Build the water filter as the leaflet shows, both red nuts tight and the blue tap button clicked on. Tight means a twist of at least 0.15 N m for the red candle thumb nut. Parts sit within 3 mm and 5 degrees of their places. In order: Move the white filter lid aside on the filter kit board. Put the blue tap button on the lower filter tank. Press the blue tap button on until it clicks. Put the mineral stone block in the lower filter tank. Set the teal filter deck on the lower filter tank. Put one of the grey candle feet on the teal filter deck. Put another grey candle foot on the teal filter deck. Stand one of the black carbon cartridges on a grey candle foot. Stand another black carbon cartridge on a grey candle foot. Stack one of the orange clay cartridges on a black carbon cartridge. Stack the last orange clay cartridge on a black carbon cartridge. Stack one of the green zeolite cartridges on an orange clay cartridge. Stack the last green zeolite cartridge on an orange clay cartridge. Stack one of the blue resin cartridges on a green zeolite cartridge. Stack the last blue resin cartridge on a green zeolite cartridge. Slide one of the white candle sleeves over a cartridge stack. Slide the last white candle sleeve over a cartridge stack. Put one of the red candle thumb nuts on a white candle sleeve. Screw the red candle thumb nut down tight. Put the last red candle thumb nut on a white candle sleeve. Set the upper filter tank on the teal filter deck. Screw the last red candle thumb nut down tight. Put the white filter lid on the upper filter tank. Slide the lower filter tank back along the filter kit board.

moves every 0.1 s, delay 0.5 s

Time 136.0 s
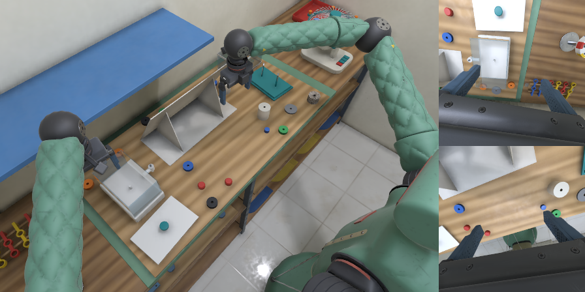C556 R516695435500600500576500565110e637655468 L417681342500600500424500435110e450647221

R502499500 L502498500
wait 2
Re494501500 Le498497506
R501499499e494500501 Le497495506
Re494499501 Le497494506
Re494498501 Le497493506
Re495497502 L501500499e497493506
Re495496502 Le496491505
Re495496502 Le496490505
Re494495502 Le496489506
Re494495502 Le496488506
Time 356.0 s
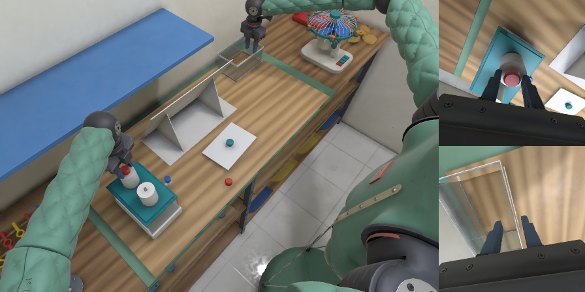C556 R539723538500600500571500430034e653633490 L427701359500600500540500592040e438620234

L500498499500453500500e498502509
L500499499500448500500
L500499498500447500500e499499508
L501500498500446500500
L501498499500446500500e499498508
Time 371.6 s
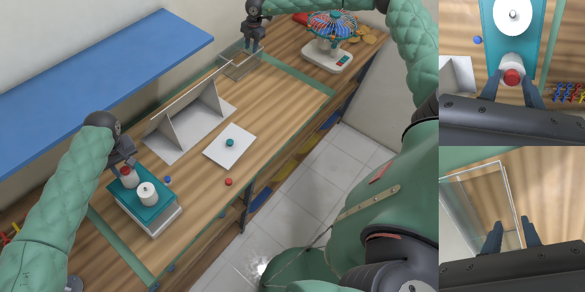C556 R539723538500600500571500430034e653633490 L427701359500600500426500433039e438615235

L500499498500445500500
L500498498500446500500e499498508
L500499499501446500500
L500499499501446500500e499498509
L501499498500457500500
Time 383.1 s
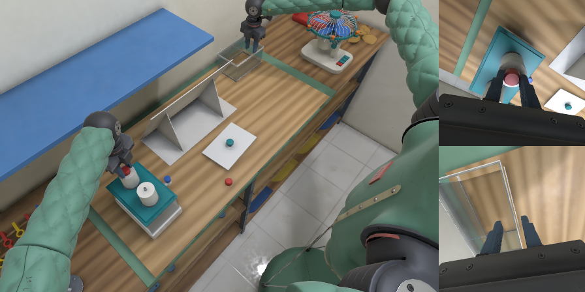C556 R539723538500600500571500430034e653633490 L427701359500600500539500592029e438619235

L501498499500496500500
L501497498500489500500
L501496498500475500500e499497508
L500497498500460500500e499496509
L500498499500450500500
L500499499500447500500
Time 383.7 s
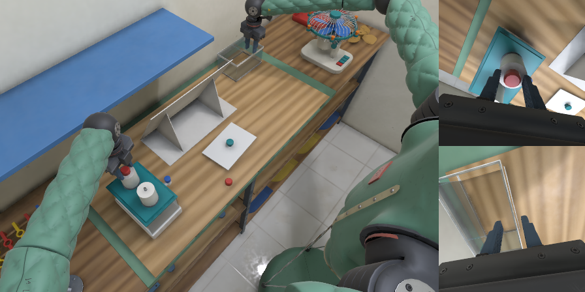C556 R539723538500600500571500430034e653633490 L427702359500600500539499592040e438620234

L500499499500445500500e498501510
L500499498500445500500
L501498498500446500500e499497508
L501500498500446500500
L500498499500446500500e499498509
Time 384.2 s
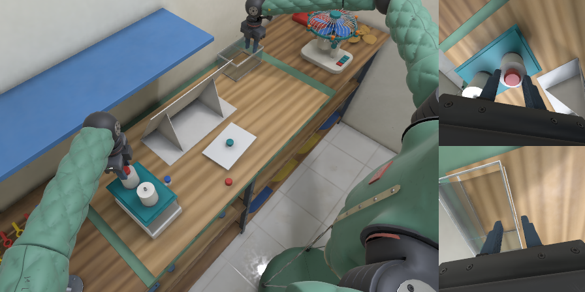C556 R539723538500600500571500430034e653633490 L427701359500600500487500599040e438618235

L500499498500445500500
L500499498500446500500e499499508
L501499499500445500500
L501498499501445500500e499499508
L500498499501445500500
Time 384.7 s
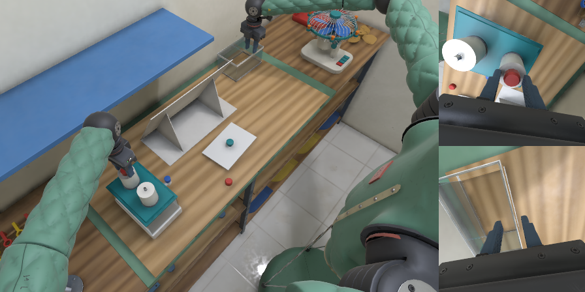C556 R539723538500600500571500430034e653633490 L427701359500600500410500544040e438617235

L500499498500446500500e498501510
L501500498500446499500e498500511
L501499499500446500500
L500499498500446500500e499499509
L500498498501446500500
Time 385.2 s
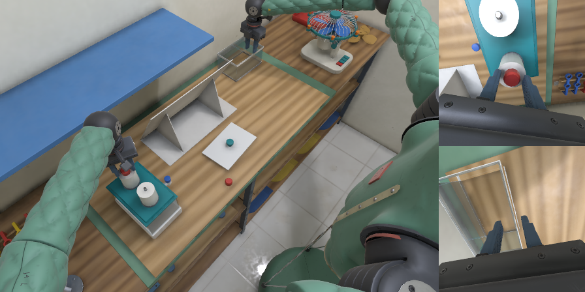C556 R539723538500600500571500430034e653633490 L427701359500600500414500449040e438615235

L500498499501446500500e499499509
L501499498500445500500
L501499499500445500500e499497510
L500499498500446500500
L500498499500446500500e499498510
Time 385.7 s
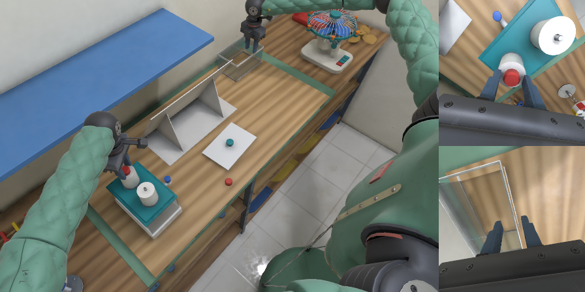C556 R539723538500600500571500430034e653632490 L427701359500600500496500400040e438613236

L501499498501458500500
L500499498501479500500
L500499498500494500500
hold
L501499499500501500477
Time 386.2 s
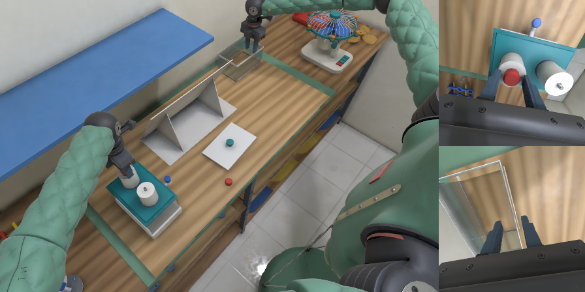C556 R539723538500600500571500430034e653633490 L427701359500600500581500442040e439611237

hold
hold
hold
hold
hold
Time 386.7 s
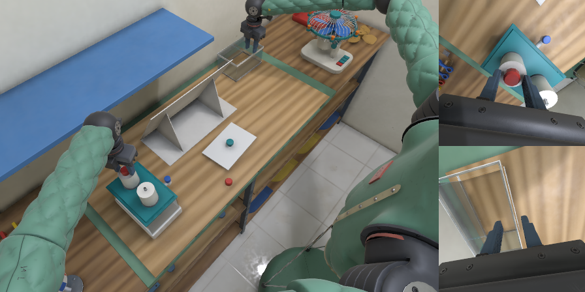C556 R539722538500600500571500430034e653633490 L427701359500600500597500477040e439610237

L500499498500504500500
L500501498500511500500
L500502498500524500500e498505509
L500502498500540500500
L500502498500551500500e498506507
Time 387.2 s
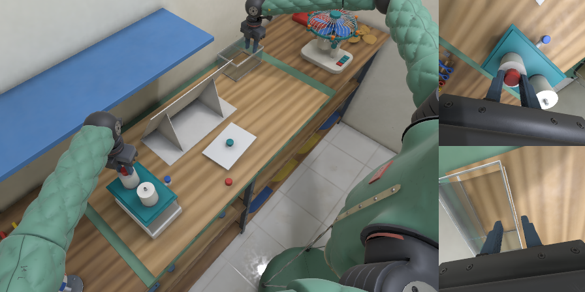C556 R539723538500600500571500430034e653633490 L427701359500600500597500476028e439611237

L500502498500555500500
L500502498500555500500e498506507
L500502498500555500500
L500502498500555500500
L500502498500555500500e498507506
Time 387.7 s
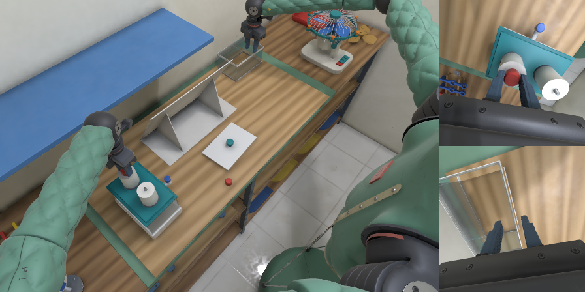C556 R539723538500600500571500430034e653633490 L427701359500600500578500438028e439611237

L500502498500556500500
L500502498500555500500e498506508
L500502498500555500500
L500502498500554500500e498506508
L500502498500555500500
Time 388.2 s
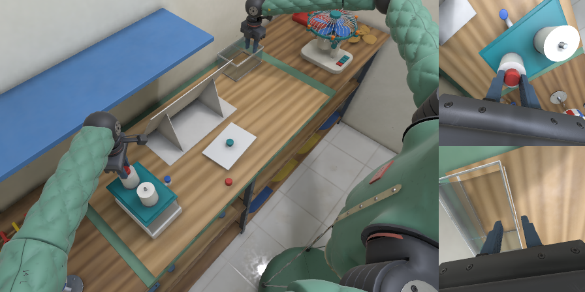C556 R539723538500600500571500430034e653633490 L427701359500600500491500400028e438614236

L500502498500556500500e498506508
L500502498500556500500
L500501498500555500500e498507508
L500501498500554500500e498506508
L500501498501556500500
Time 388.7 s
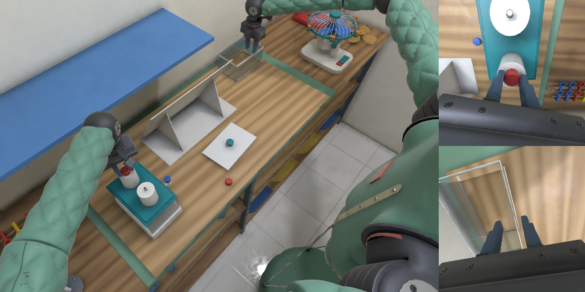C556 R539723538500600500571500430034e653633490 L427701359500600500412500452028e438615236

L500501498501557500500e499504507
L500501498500556500500
L501500499500557501500
L501500499500557501500e498505507
L501500498500557500500
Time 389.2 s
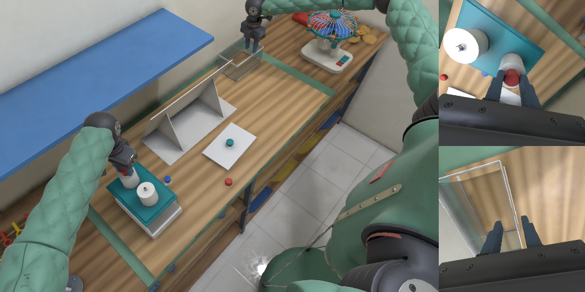C556 R539723538500600500571500430034e653632490 L427701359500600500411500546030e438617235

L501499498500558500500e498505509
L501499498500545500500
L501499497500524500500
hold
hold
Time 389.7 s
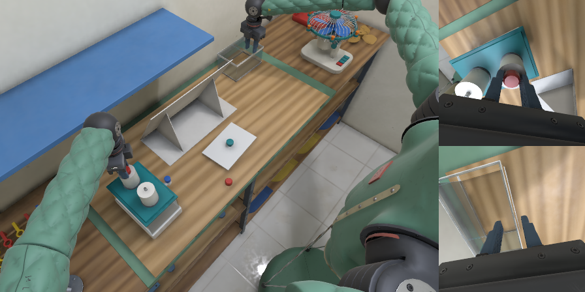C556 R539723538500600500571500430034e653633490 L427702359500600500490500600029e438618235

L500499498500501500514
hold
hold
hold
L500499498500499500500
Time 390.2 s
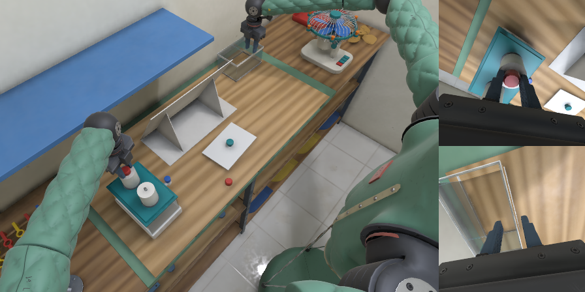C556 R539723538500600500571500430034e653633490 L427702359500600500539500592029e438619235

L501497499500492500500
L501496499500483500500e499498507
L501496499500466500500e499497508
L500498498500452500500e499498507
L500498498500444500500
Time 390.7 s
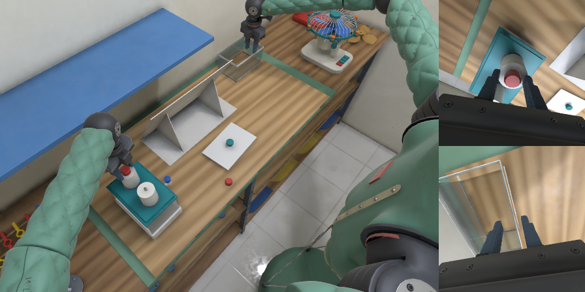C556 R539722538500600500571500430034e653633490 L427702359500600500539500592043e438619235

L500498498500443500500e499500507
L500499499500444500500
L501497499500446500500e499499508
L501488498500459500500
L500479498500470500500
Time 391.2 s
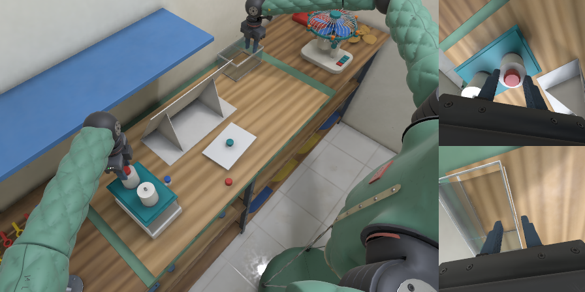C556 R539723538500600500571500430034e653633490 L427701359500600500485500599043e438618235

L500483498500465500500e499495508
L501493499500454500500e499495508
L501499499500446500500e499497509
L500500499500448500500
L500498499500467500500
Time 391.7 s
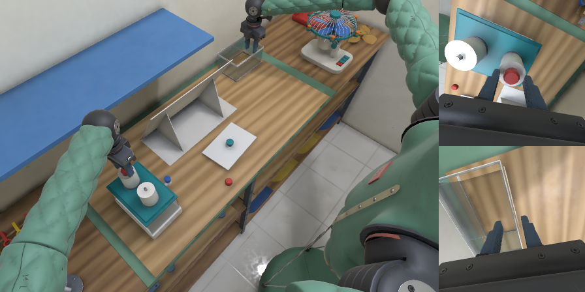C556 R539723538500600500571500430034e653633490 L427698359500600500414500550043e438616235

hold
L501499498
hold
L501498498501500500508
L505495499
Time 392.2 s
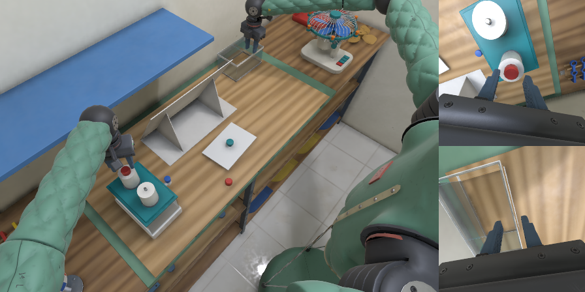C556 R539723538500600500571500430034e653633490 L427696359500600500404500471043e439613235

L511493500500499500500
L523491502500497500500
L535491503500494500500e499494513
L547493505500491500500e499492516
L552497506500489500500e498495519
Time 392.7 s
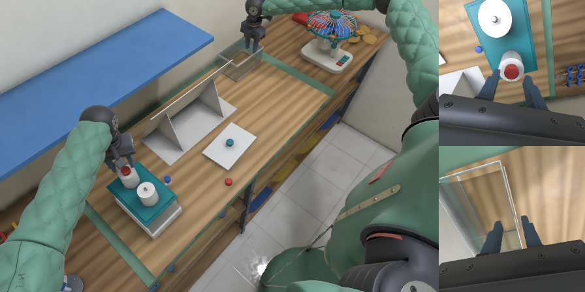C556 R539723538500600500571500430034e653633490 L427695359500600500406500467043e439613234

L552503507500487500500e497500522
L551509508500485499500e497501527
L549519509500484499500
L545526509500483499500
L541531509500484500500
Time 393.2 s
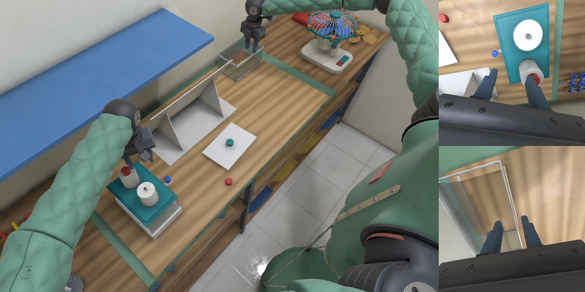C556 R539723538500600500571500430034e653633490 L444692361500600500409500457051e439609236

L540535509500483500500
L539535509501484500500e497518536
L538535509501484499500e498520536
L539534509501486499500
L540535508500487500500
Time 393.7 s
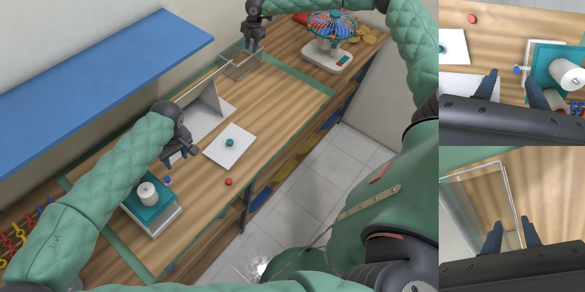C556 R539723538500600500571500430034e653633490 L469701367500600500425500434051e438610247

L540535508500488500500
L539534508500490500500e504526541
L536532508
L532529507501498500500
L523523503
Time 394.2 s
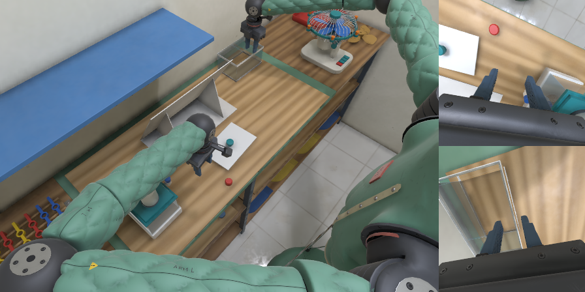C556 R539723538500600500571500430034e653632490 L490720372500600500446500416051e436619264

L512515501
L504506499
hold
hold
L500499499
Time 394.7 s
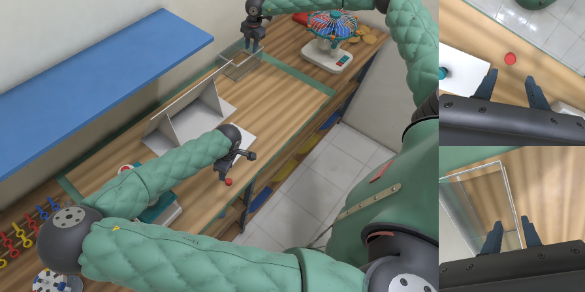C556 R539723538500600500571500430034e653633490 L508738377500600500457500410051e438632283

hold
hold
L500499499
hold
L500499499
hold
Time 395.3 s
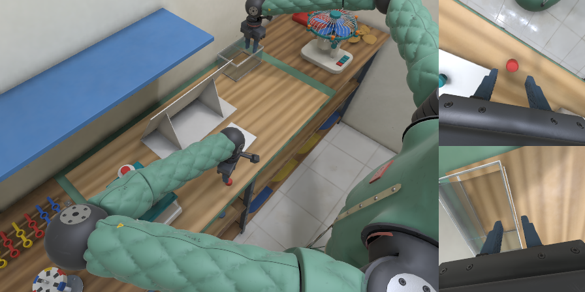C556 R539723538500600500571500430034e653632490 L510741377500600500457500410051e439635286

hold
L500506499
L500514498500501500500e502509507
L500525498e503516509
L500530499e503522508
L501527498e503521507
L501518498e503514507
L501507498
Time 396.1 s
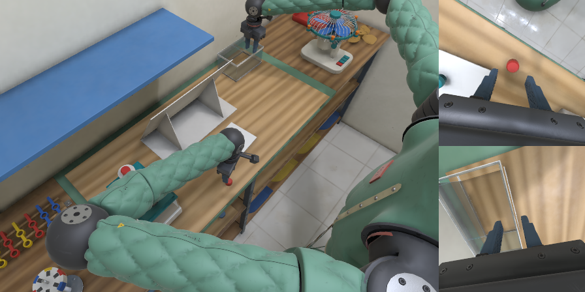C556 R539723538500600500571500430034e653632490 L510743378500600500457500410051e439636286

hold
L500499499
L500499499500500500467
hold
hold
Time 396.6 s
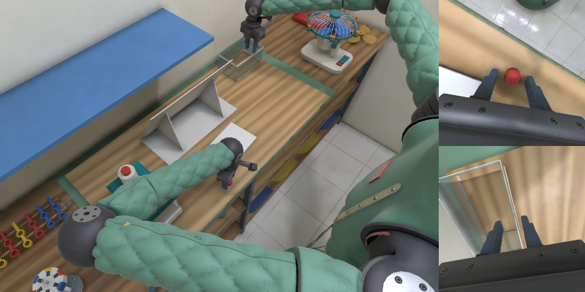C556 R539723538500600500571500430034e653633490 L510755377500600500456500410051e440643288

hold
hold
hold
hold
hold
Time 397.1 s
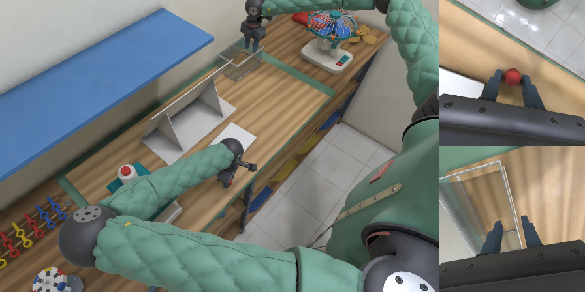C556 R539723538500600500571500430034e653632490 L510755377500600500456500410029e440644288

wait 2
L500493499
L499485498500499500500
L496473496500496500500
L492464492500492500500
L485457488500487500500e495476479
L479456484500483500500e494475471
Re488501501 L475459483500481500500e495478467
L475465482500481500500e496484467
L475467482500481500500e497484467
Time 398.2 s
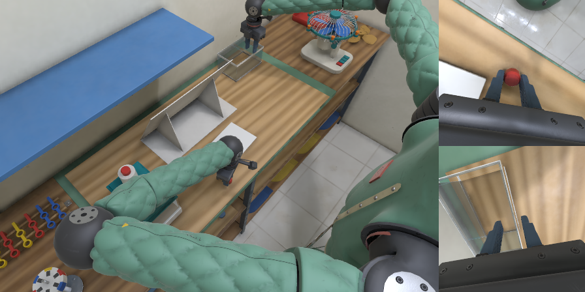C556 R539723538500600500571500430034e653632490 L509750377500600500458500409029e439641286

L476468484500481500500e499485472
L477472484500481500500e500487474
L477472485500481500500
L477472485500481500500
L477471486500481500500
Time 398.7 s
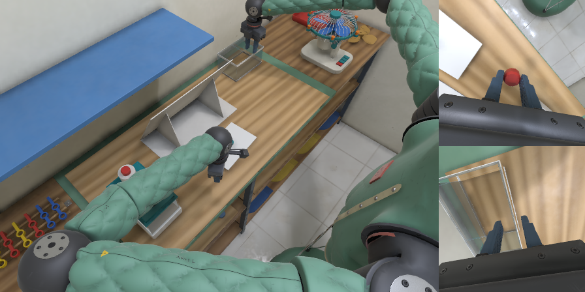C556 R539723538500600500571500430034e653632490 L498729370500600500486500401029e436629269

L477471488500482500500
L477469489500481500500
L477469489499481500500e503487483
L475470488499481500500e504485484
L471471488500481500500
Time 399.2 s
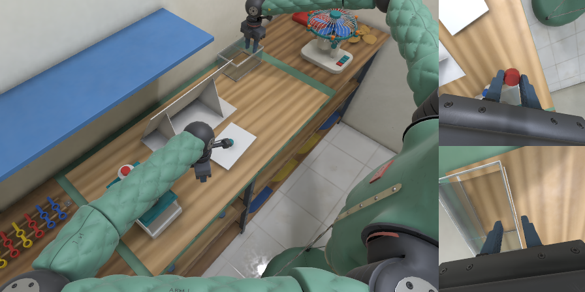C556 R539723538500600500571500430034e652631491 L486714362500600500521500402029e436620252

L467473486500481500500
L461479482500482500500
L456485479500482500500
L457495478500485501500e504503480
L461503480500489501500e503504485
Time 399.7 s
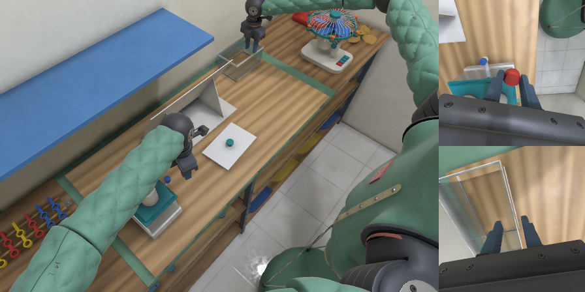C556 R539723538500600500571500430034e652632490 L473699356500600500553500415029e438613238

L473508486500494501500
L486510492
L496507497
L500503498500500500500
hold
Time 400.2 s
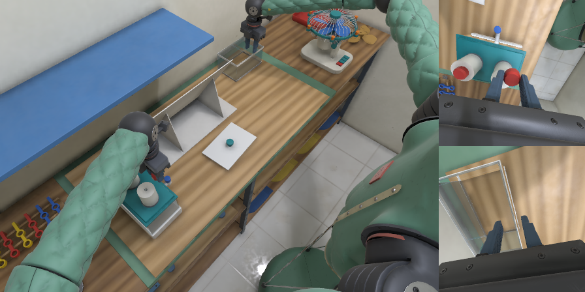C556 R539722538500600500571500430034e652632490 L453690348501600500577500437029e441612223

hold
L500498498
hold
hold
hold
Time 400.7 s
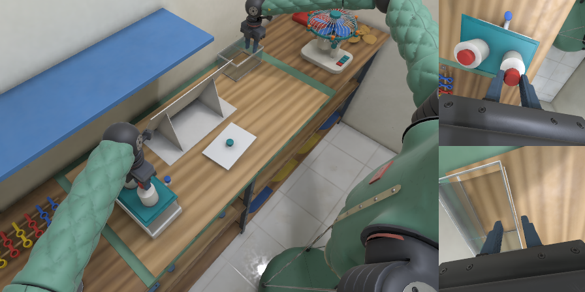C556 R539723538500600500571500430034e653632490 L445694344500600500581500441029e442614219

hold
R501503498 L500503497
R501508498500499500500 L500507496
R501518498 L500510497
R500525498500499500500 L500510498500501500500
R501528498 L500507499500507500500
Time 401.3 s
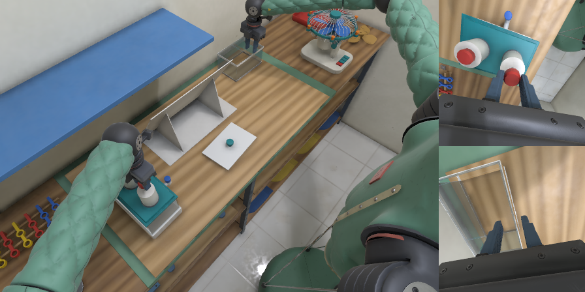C556 R539723538500600500571500430034e652632490 L445694344500600500581500441029e442614219

R500524499 L500504499501515500500
R501518498 L501502499501519500500e498501507
R501509498501500500466 L501502498500519500500
R501504498 L500501498500519500500
L500500498500518500500
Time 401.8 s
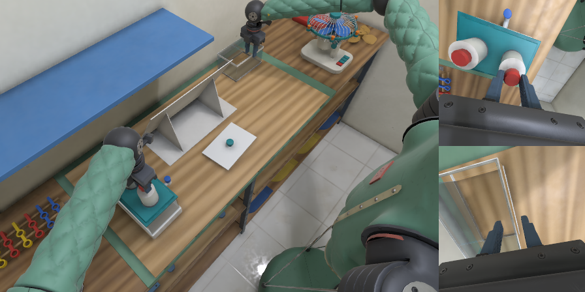C556 R539730538500600500572500431034e651635491 L445698343500600500580500441029e442616219

L500499499500511500500
R500498499 L500498499500504500500
hold
hold
hold
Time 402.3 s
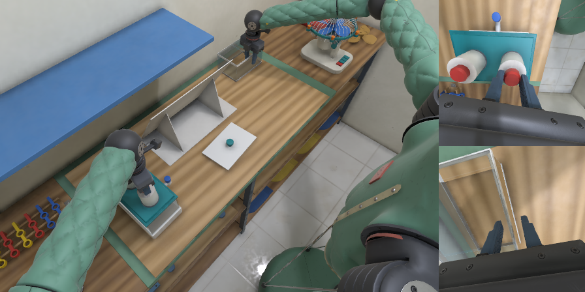C556 R539739537500600500572500431024e649638491 L445700343500600500558500419029e442616219

L500500499500508500500
L500502499500515500500
L500503499500519500500e497503508
L500503498500522500500
L500502498500534500500e498501507
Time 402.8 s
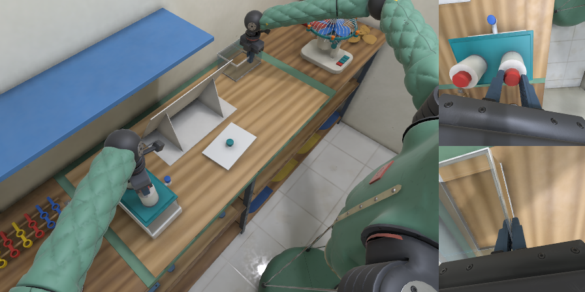C556 R539739538500600501572501431004e649638491 L445700343500600500550500413029e442617219

L500502498500547500500
L500502498500553500500e498503506
L500502498500555500500
L500502498500556500500e498501505
L500502498500555500500
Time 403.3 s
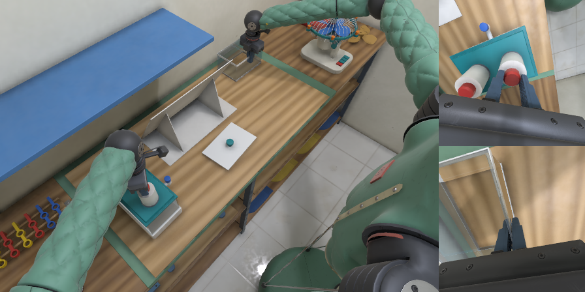C556 R539739538500600501572501431004e649637491 L445700344500600500520500402029e441617220

L500502498500556500500
L500502497500556500500e498503504
L500502497500556500500
L499502497500556500500e498501505
L499502497500556500500
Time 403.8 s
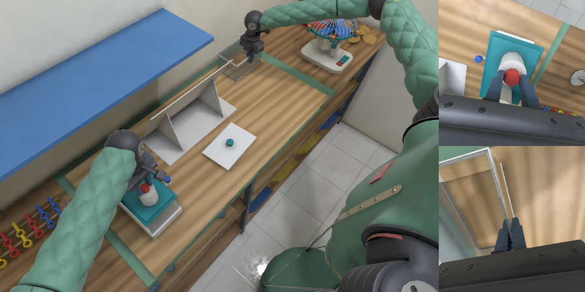C556 R539739538500600501572501431004e649638491 L445700344500600500431500427029e441617220

L499502497500556500500e498502505
L499502497500556500500
L499502497500555500500e498502505
L499501497500556500500
L498501498500555501500
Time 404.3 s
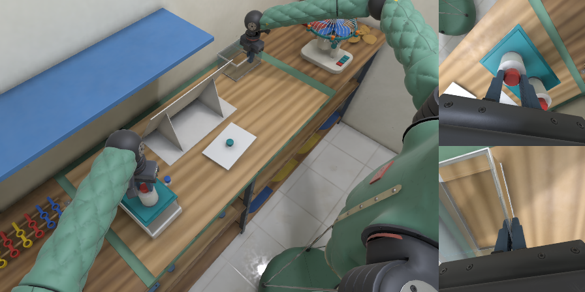C556 R539739538500600501572501431004e649638491 L445700344500600500402500519029e441618220

L498501498500555501500e498503507
L498501498500555501500
L498501498500555501500e498501507
L498501498500556501500
L498501498500555501500e498501505
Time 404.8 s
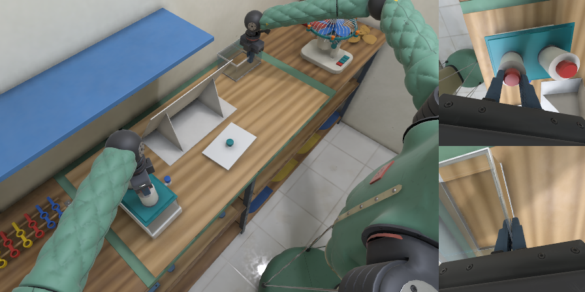C556 R539739538500600501572501431004e649638491 L445700344501600500464500593029e441618219

L498501498501555500500
L498501499500556500500e498501505
L499501499500553501500
L499501499501533501500
hold
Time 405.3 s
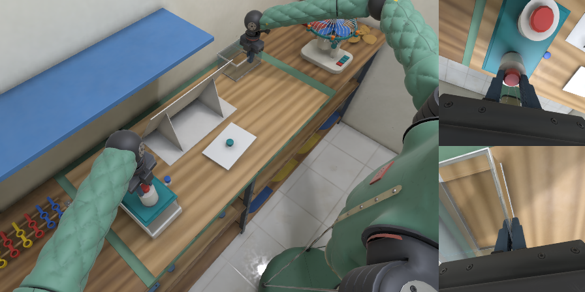C556 R539739538500600501572501431004e649638491 L445701344500600500558500581029e441619219

L499501499500502500500
hold
hold
L499501499501500500511
hold
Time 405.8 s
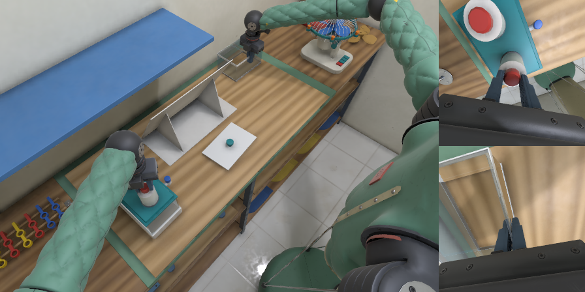C556 R539739537500600501572501431004e649639491 L445701343500600500599500515029e442619219

hold
hold
L501498498500498501500
L502496498500492501500
L502495499500483500500e498496507
L501496499500466500500e498496507
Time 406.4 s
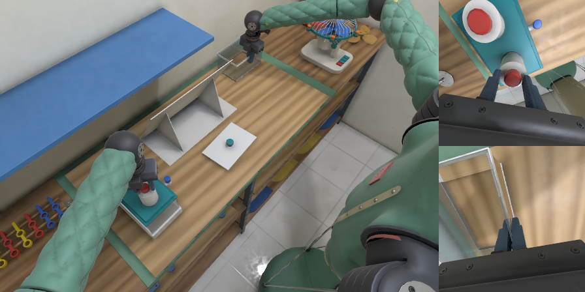C556 R539739538500600501572501431004e649639491 L444701344501600500599499514040e441620219

L500497499500451500500e497501508
L500499498500444500500e498502507
L500499498500443500500
L501500498500444500500e498502507
L500497499501443500500
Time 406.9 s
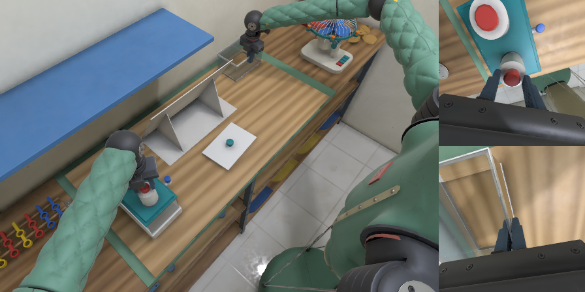C556 R539739538500600501572501431004e649639491 L445700344500600500595500532040e442619219

L500499499501442500500e498500507
L501500498500442500500
L501498499500442500500e498499508
L501499499500444500500
L500499499500443500500e498499507
